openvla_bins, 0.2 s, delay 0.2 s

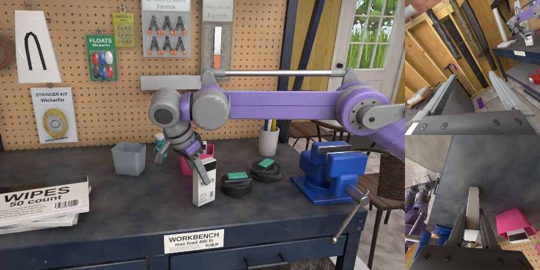R -2 115 821, 34 74 58, -61 -29 73, 25. L 630 132 243, -100 5 -1, -1 6 100, 80. Camera 483, 2 -94 -35

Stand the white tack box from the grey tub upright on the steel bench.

128 129 128 128 128 128 156 128 128 128 128 128 128 255
